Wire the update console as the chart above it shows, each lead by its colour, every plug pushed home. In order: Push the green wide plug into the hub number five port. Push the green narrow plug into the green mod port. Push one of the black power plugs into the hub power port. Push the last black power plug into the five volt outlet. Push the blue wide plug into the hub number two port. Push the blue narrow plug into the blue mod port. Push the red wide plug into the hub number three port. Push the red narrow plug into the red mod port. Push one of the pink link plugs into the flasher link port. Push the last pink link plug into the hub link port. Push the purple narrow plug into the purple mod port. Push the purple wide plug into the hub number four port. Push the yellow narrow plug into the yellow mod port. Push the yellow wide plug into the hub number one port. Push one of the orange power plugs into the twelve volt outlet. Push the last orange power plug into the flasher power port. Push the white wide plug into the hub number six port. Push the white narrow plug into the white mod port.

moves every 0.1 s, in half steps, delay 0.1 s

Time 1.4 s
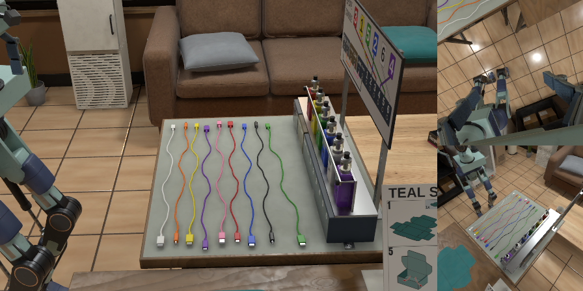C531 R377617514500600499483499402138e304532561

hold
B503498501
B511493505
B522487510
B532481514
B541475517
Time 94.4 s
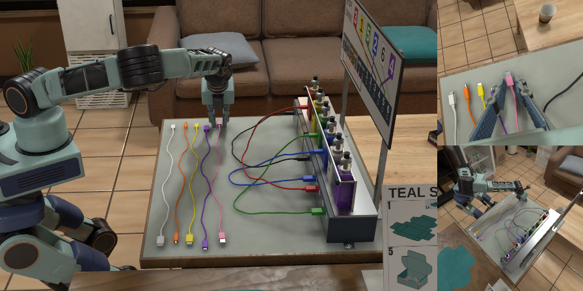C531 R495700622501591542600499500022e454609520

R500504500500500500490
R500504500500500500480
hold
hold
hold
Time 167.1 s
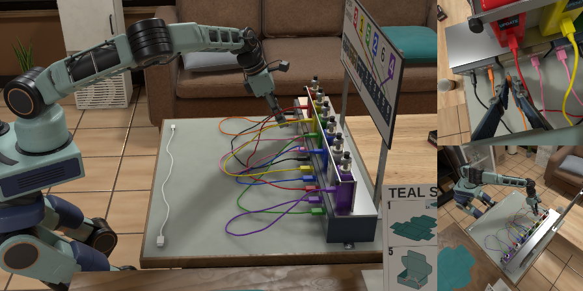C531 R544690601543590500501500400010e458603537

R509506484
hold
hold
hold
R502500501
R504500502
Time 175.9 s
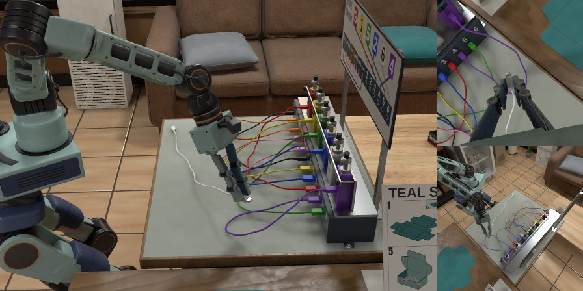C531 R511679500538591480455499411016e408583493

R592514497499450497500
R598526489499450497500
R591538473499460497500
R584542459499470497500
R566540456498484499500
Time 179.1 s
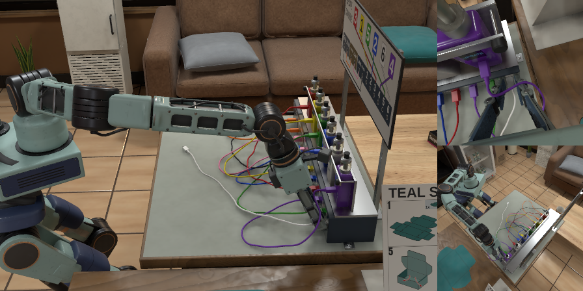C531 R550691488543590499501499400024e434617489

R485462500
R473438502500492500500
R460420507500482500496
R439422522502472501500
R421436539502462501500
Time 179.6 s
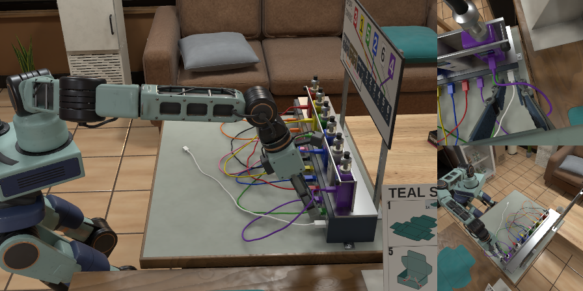C531 R543677489543590503509499400021e424608486

R409462553502454501500
R407486563500450500500
R417504569501452503500
R426508573501450503500e462520476
R437512578501450503500
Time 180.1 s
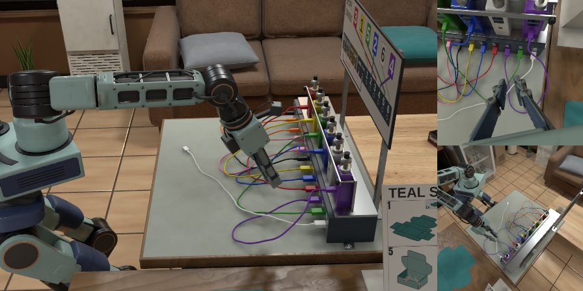C531 R520671505538591519548498412020e406606478

R444514578501450503500
R449514581503450503500e496502498
R451514581504450502500e504500502
R454514580502452501500e510506502
R454514578501452503500e515498506
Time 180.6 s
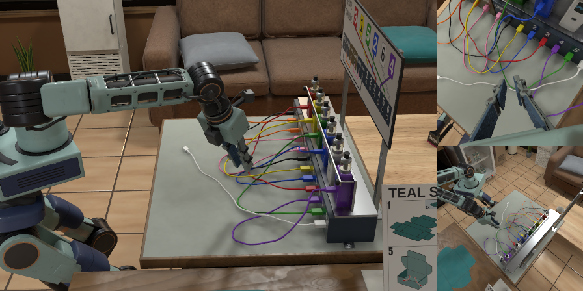C531 R506674526525591534582499443020e405608477

R454514578501452503500e520496508
R454514578500452500500
R453514578500452500500e526500511
R452514580502452501500e530490517
R450514583502452501500e536498517
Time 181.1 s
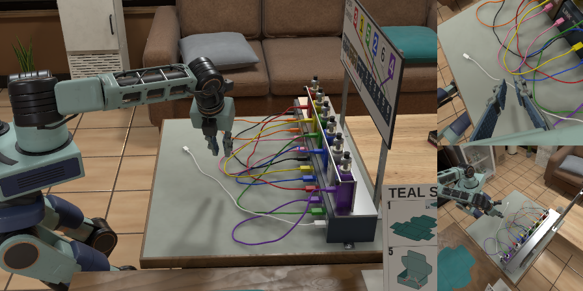C531 R493678548507591541599499485020e411606480

R450514583500452500500e543512516
R448516589500452500500e548512520
R446520592500454500500e551490534
R445526590502456501500e551488539
R451530581500462500500e553504535
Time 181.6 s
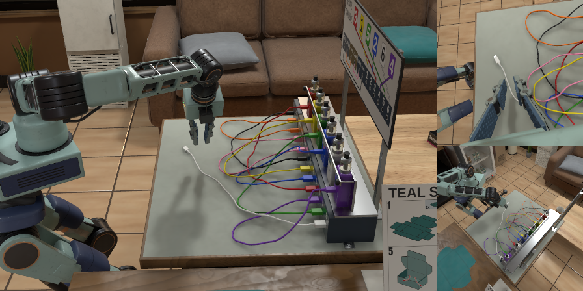C531 R479683571489591540596499529020e424606487

R461534568500470500500e548516526
R470534550502478501500e538516522
R479528535502486501500
R484520524500492500500e515496515
R491512511e505490509
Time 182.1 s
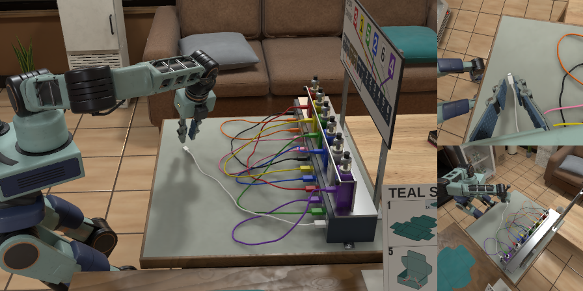C531 R471691586479591537587500549020e433608493

R498504504
hold
hold
R502516496500506500500
R505532493500512500500
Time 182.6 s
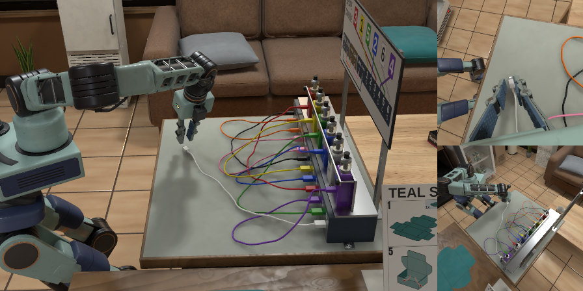C531 R470693587480591536587500550020e434607494

R502534494
R501526498
R500520500
R500516500
hold
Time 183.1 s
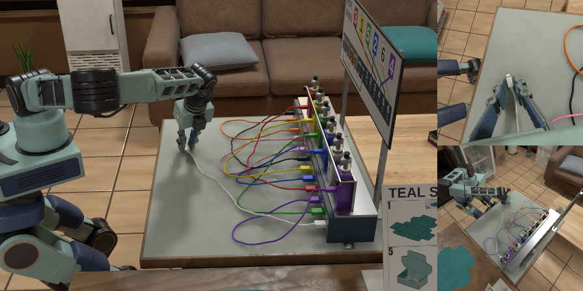C531 R471700586481591537589500545020e434610493

R500506500500500500490
R500506500500500500490
R500506500500500500491
R502504501500502500494
R502504501500502500494
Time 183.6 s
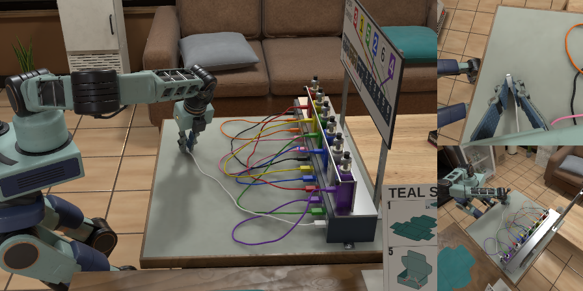C531 R470700586481591538589500545012e434610493

R502504501501500498494
hold
R500504500500500500500
hold
hold
R506484496
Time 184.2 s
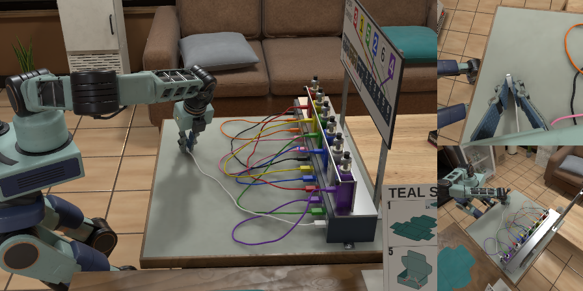C531 R470700586481591538589499545012e434610493

R512464488500502500500
R523440471500514500500
R535428452500528500500
R547432433500540500500
R553446420499546502500
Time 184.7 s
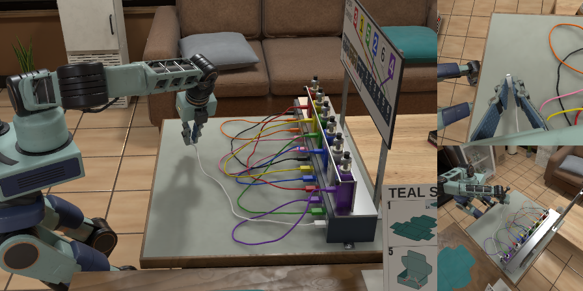C531 R477687578488591540595499532012e424603489

R557458415499550502500
R553468418500550500500
R550474426500550500500
R550474428500550500500
R547474429500550500500
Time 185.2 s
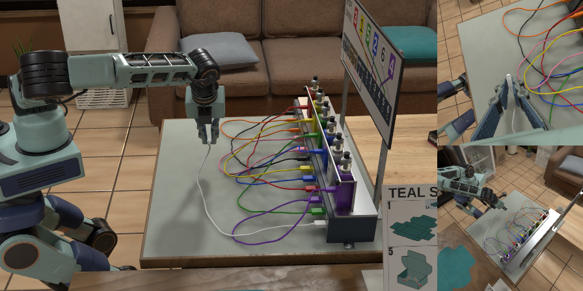C531 R491677557506591542599500485012e411595485

R545474432500550500500
R545476434498550499500
R547476435498550499500
R545476439500550500500
R545476439500550500500
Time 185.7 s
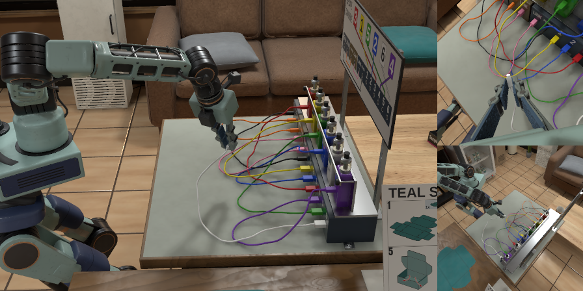C531 R503670539524591535582500443012e404587488

R548474438498550499500
R552476437498550499500
R559482440498550499500
R569486444498550499500
R582498454498550499500
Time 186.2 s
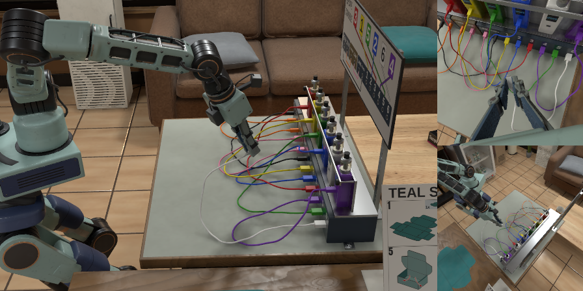C531 R517664522537591520547500412012e408580496

R593510465498548499500
R601522477498546499500
R599526487497540497500
R587526495497532497500
R567524500498522499500
